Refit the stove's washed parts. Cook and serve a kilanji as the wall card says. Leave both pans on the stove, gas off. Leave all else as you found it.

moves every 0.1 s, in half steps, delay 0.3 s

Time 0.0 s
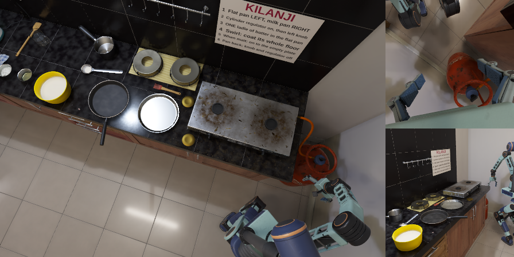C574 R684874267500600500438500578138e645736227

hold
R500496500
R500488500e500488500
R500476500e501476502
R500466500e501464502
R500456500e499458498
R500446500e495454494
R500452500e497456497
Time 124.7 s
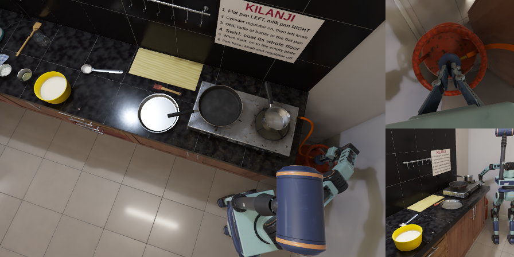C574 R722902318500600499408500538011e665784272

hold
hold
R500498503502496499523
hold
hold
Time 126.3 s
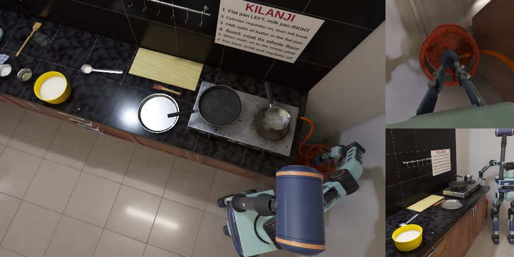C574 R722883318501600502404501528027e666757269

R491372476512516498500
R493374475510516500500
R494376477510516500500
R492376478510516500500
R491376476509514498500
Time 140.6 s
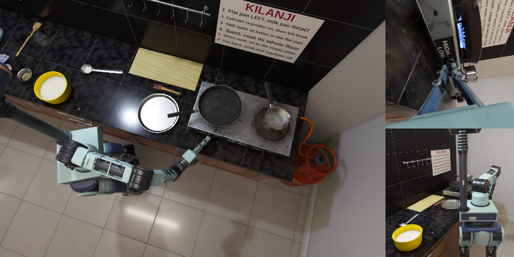C574 R520846336568507573500401510010e444758272

hold
R500500500500500500520
hold
hold
hold
R497500500
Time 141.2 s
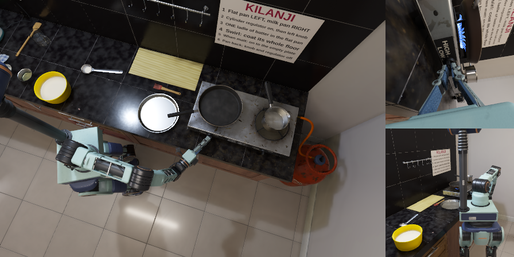C574 R520846336568507573499400510013e444758272

R482494481497498500500
R460484461497498500510
R445450468499490493500
R442414496499480483500
R446390516499474477500
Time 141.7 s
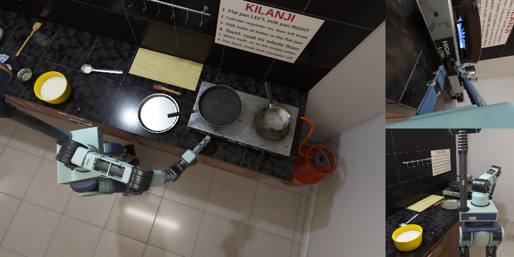C574 R517845333568508573499401511030e443755270

R450380531501472476500
R454376535500470474500
R454378538501470473500
R444382546502468470500
R434394552500464469500
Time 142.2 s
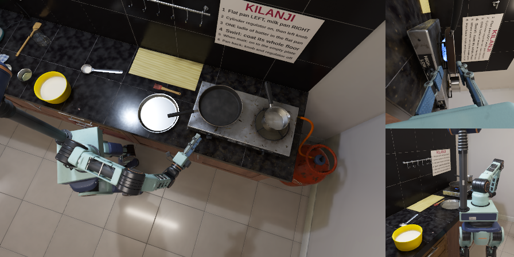C574 R503820334553498585481402510040e436735269

R421412562501460466500
R411428571501458463500
R402452576501456463500
R397472579501456463500
R394488582500456462500e508492548
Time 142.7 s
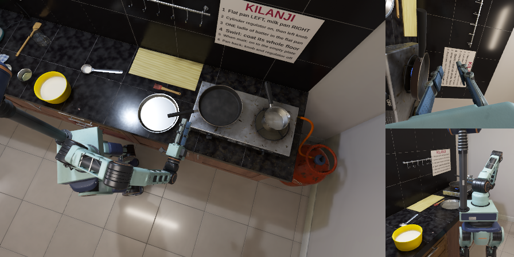C574 R485792348522488597452412500040e430720275

R392496583500456462500e510494554
R393500580501458463500e508492553
R394500579501458463500
R393502580498458463500
R393502580498458463500
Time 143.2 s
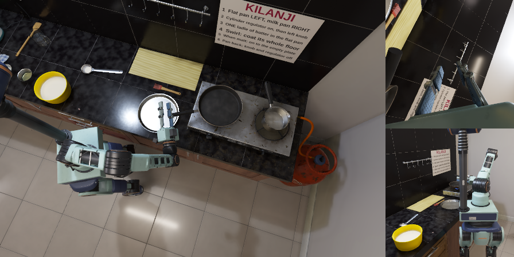C574 R457786370478489597429433476040e431717287

R390502580498458463500
R394502579498458463500
R396502578499458464500
R394502579501458463500
R396506578500460462500
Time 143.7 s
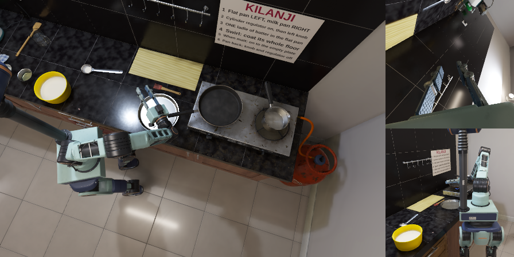C574 R428787392441504581425459447040e428712304

R396510578499462464500e460480577
R396520578499464467500
R397532577499466467500
R402544573499468470500
R408552570498472473500
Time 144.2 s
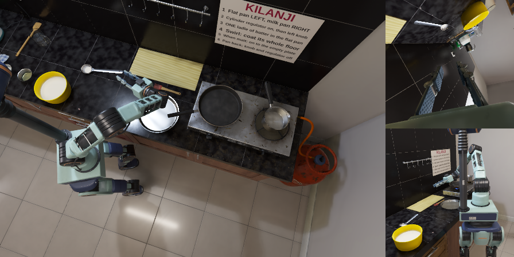C574 R400789413420528553442482421040e420708325

R412564569501476476500
R414572565501478479500
R417576563499480480500
R420578563499480480500e456546588
R418580564502480480500e446550588
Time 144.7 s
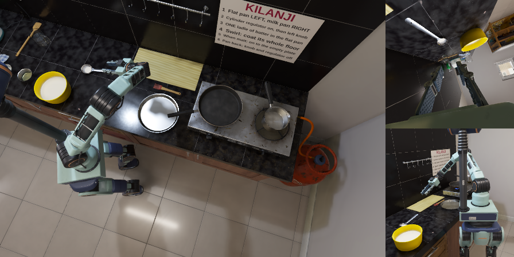C574 R374803433418550529464494407040e413715348

R418582564502482480500
R421580562500482482500
R423578561500482482500
R435566550500486484500
R451548538500490487500
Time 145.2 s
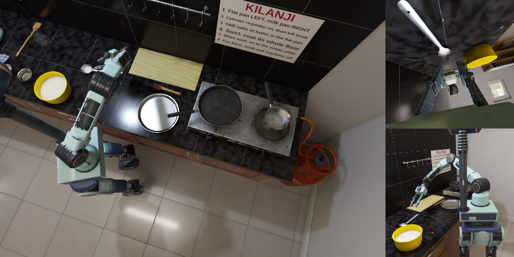C574 R351825451424564512483499401040e399731372

R474526522501494492500
R492510509
hold
hold
R504522492501498502500
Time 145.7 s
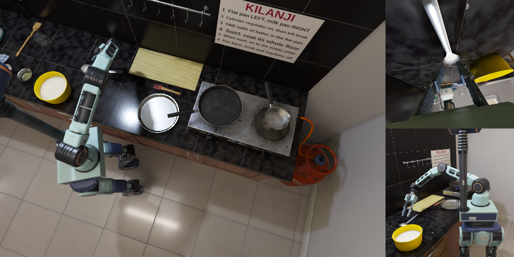C574 R338838461431572503495499400040e387743382

R506542485501496502500
R505548488500496500500
R502540493
R500538497
R500532500
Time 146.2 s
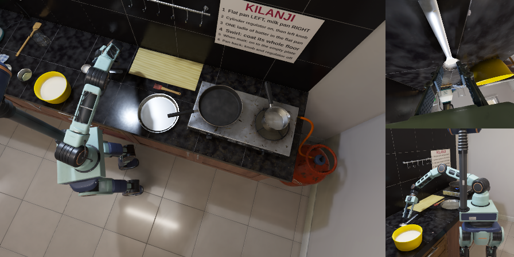C574 R339844459430572502496500400040e389747383

R500520500
hold
R500500500
R500500500500500500460
hold
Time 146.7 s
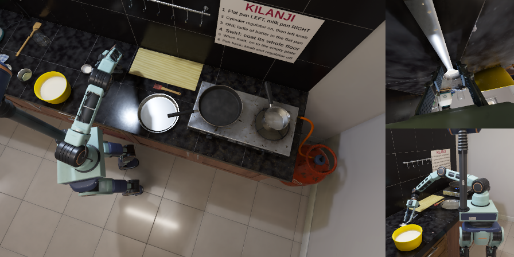C574 R339852458431572502497500400040e389752384

hold
hold
hold
hold
hold
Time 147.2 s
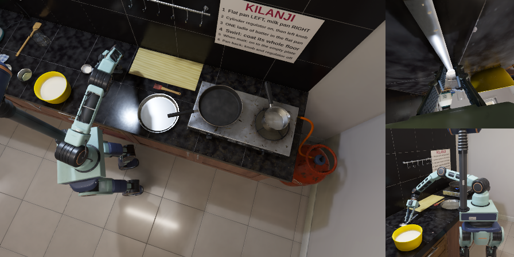C574 R339852458431572502497500400019e389752384

hold
hold
hold
hold
hold
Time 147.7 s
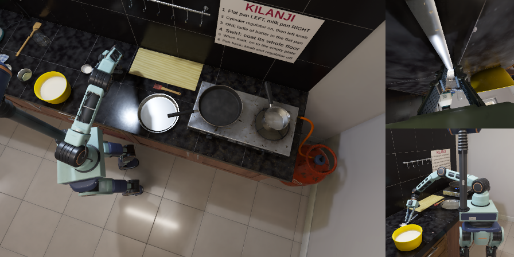C574 R339852458431572502497500400019e389752384

R498486501501500492500
R497474500499500483500
R496464498498500476500
R497462500500500474500
R499454498499498477500
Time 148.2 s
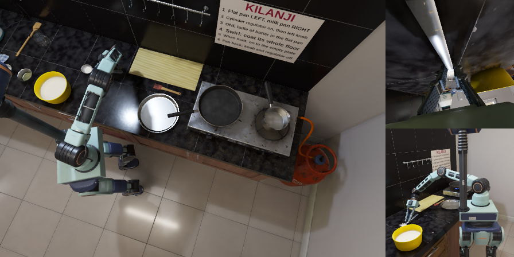C574 R339850459433575502497500400019e386747384

R495446497499500483500e459446487
R482430484498500488500e463434476
R465418470499500493500e468424467
R450410455499500496500e468414454
R436414444499500496500
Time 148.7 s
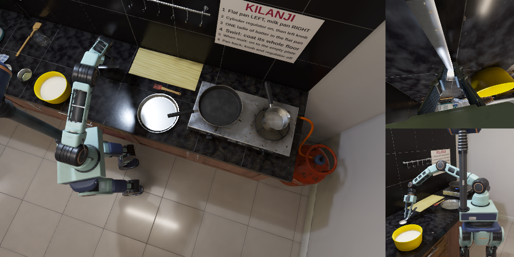C574 R338837458449586502497500400019e376730380

R423436431499500496500
R411458420497502497500
R407480416497502497500
R407494418497502497500
R419500429499500496500
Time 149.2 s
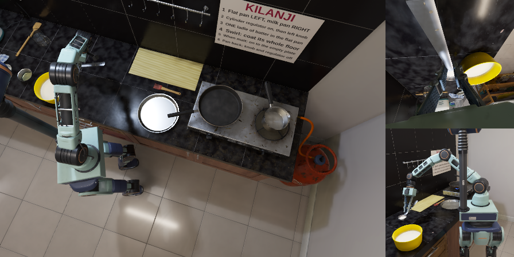C574 R321817444454589502496500400019e366708366

R433500441
R453500458499500498500
R469500471
R486500486
hold
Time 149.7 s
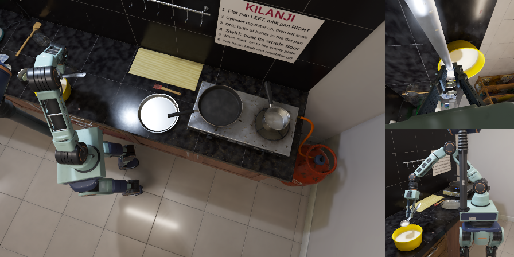C574 R299815425457590503495500400019e357700357

hold
hold
hold
B498500500
B489502500
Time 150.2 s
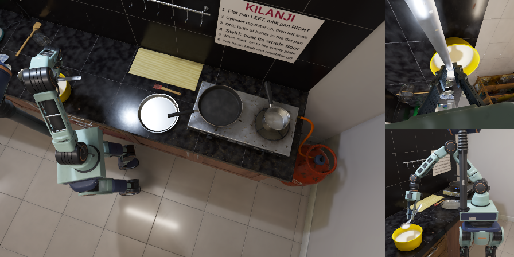C574 R296815422457590502494500400019e356699356

B476505500
R494500499 B467506500
B470506500
B482503500
hold
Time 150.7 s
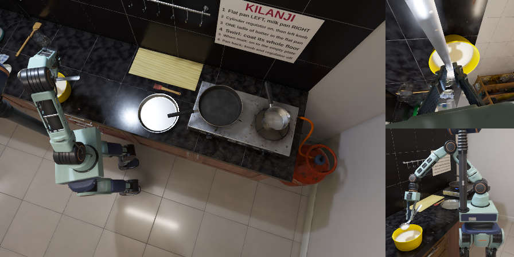C574 R290815422456590502494500400019e347699356

hold
hold
hold
hold
hold
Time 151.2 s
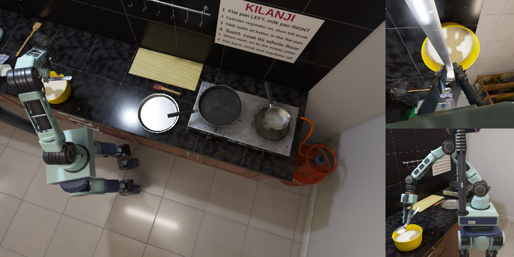C574 R283815422457590502494500400019e343699356

hold
hold
hold
hold
R498518494
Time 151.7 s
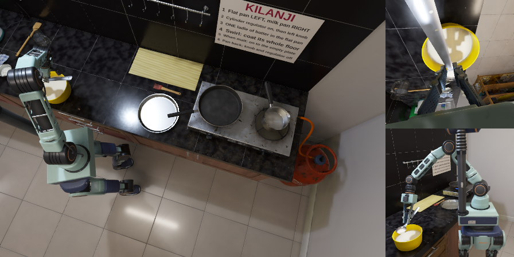C574 R283815422457590502494500400019e343699356

R497536490500500497500
R494552487499500493500
R494558487501500489500
R492560491501500486500
R495554497500502484500
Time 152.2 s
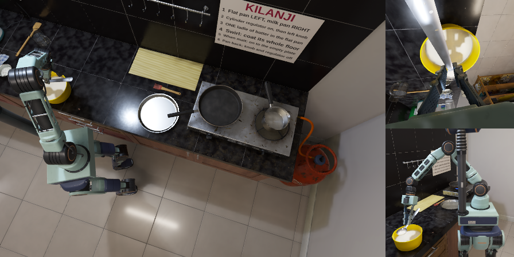C574 R282820421458591502494500400019e341701358

R496546501497502484500
R496536501499500486500
R494530499500500484500
R496524498500500487500
R497514500501500492500
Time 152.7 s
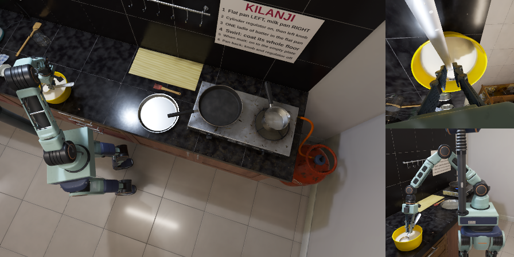C574 R281835419470596501494499400019e331707363

R501504502500500497500
hold
R502498499
R502488499501500507500
R504478499501500514500
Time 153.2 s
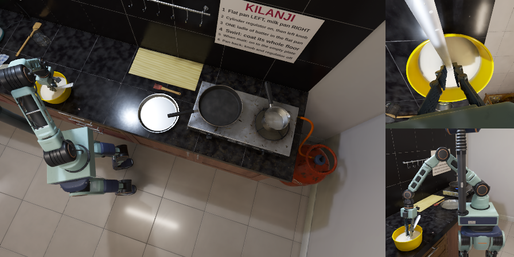C574 R280839419478598501494500400019e326709363

R506472501500500516500
R504474499500500513500
R501478502500500510500
R500482500
R502486499e498492491
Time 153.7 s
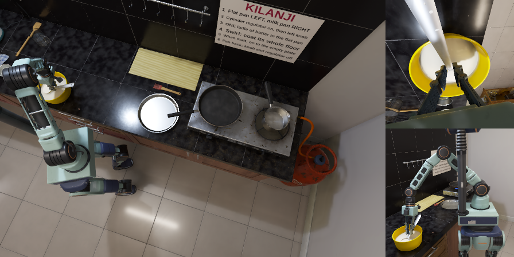C574 R281835419469595502494500400019e334706362

R499486498
R500486500
R501486502
R500486500
R500486500
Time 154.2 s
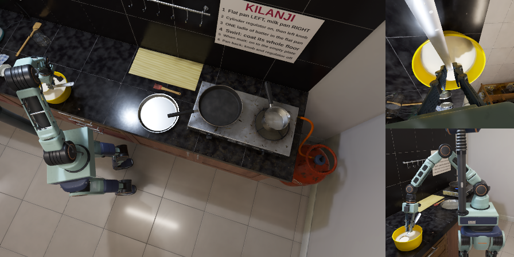C574 R281830419466594502494500400019e335704360

R502482499501500504500
R503478500501500507500
R506470501501500514500
R503466500501498520500
R506468501501500520500
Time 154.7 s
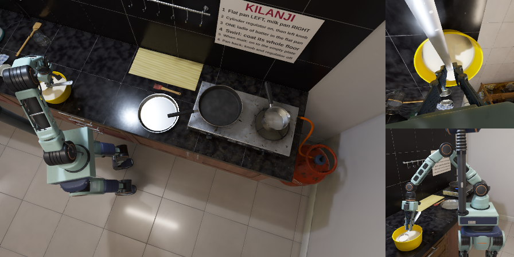C574 R281826419465594502494500400019e337702358

R504472499500500516500
R502484499500500510500
hold
hold
R500500500
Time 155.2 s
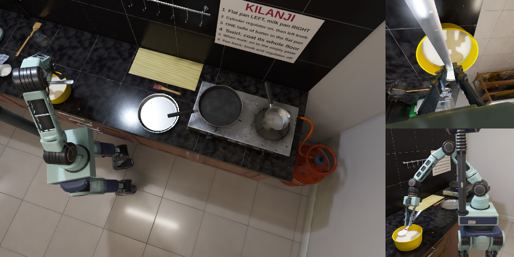C574 R282818419451587503494500400019e348700357

hold
hold
hold
R509496498
R522492495500504500500
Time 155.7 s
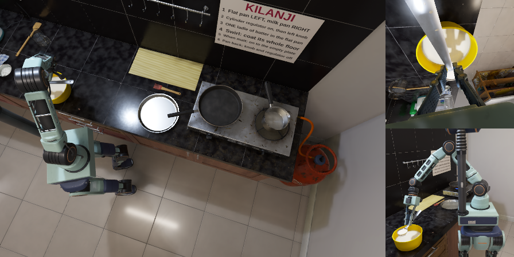C574 R282818419450587503494500400019e348700357

R538488492500508500500
R552484491500510500500
R565480488498512501500
R577476483498514501500e520472452
R593472481499516498500e518468444
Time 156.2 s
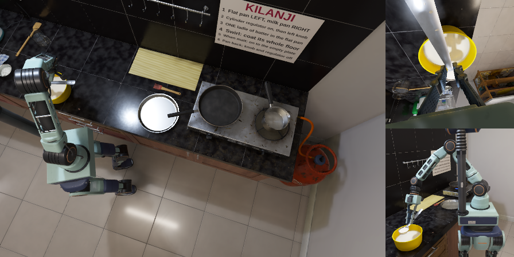C574 R288816417451587505490500401019e351697352

R602470479499518498500e520468439
R609468478499520498500
R607468477500520500500
R609468478500520500500
R609468478497520500500
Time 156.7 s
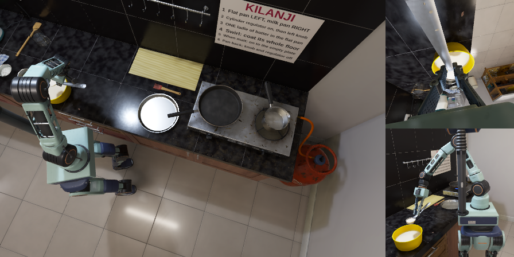C574 R312809412452587513475500403019e357689337

R612470478497522500500
R609476478499524498500
R612478478500526500500
R612482478500528500500
R614486479499532498500
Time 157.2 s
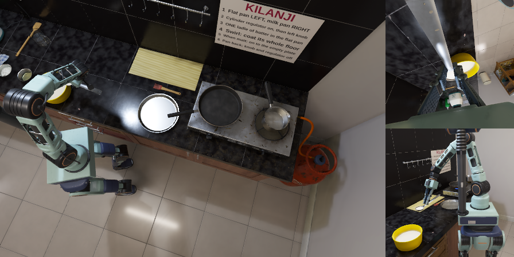C574 R342801406455587522455500410019e359684322

R612490478499534498500
R613492480500536500500
R614496479500538500500
R614498479499538498500
R614500479499538498500
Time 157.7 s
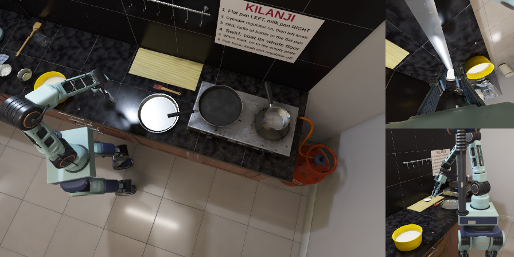C574 R373796400464587534431500427019e360683316

R614500479499540498500
R616500477500540500500
R615498476502540499500
R616500477502540499500
R614500479499540498500e524510511
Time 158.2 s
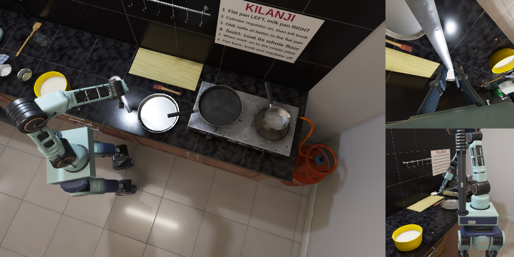C574 R404796393478587544410499457019e366684315

R615500476499540498500e527512514
R613500477500538500500
R615500476502538499500
R616502477502538499500
R613500477500536500500
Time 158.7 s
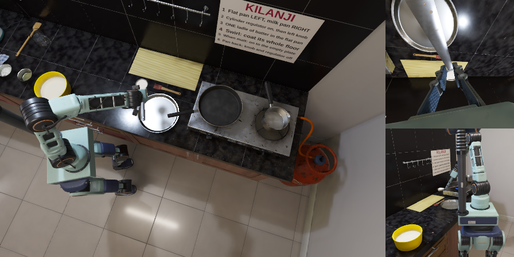C574 R436796386496587549400499493019e375687318

R613500477499536498500
R615502476500534497500
R615504476502534499500
R615504476502534499500e549534525
R615504476499532498500
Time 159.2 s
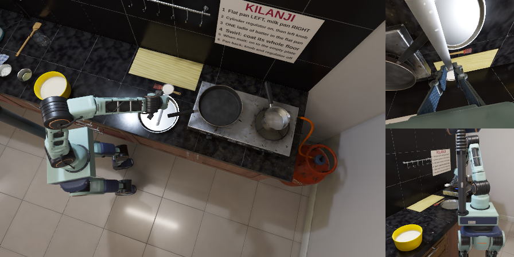C574 R467797380513587547404499527019e387693322

R613502477500532497500
R613504477502532499500
R610502477502530499500
R597502480500528497500
R583502481500524497500
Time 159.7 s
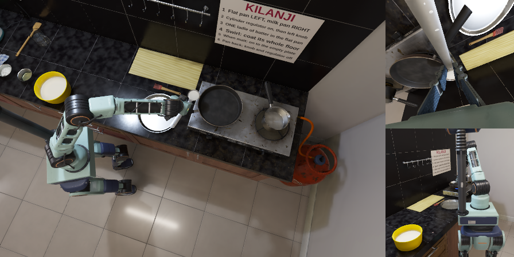C574 R498798373526587541416499555019e401704328

R567502487500520497500
R555502488502516499500
R538500492502510499500
R525498495499506498500
R512498498499504498500
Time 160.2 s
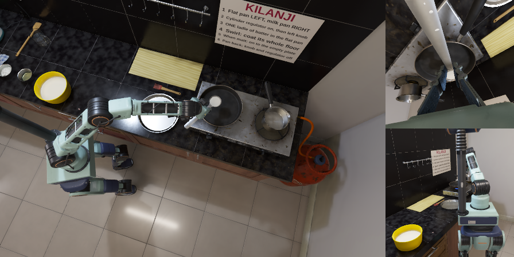C574 R521799368535587534430500572019e413717331

R503500500
R499500498502500499500
hold
R500498500
hold
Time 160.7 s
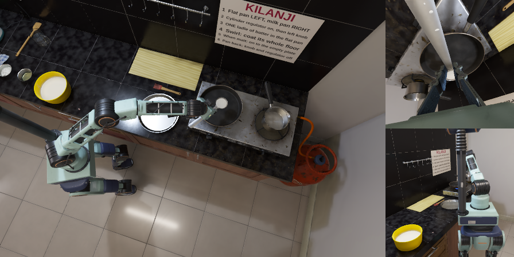C574 R526799367537587532434500575019e414719331

hold
hold
hold
hold
hold
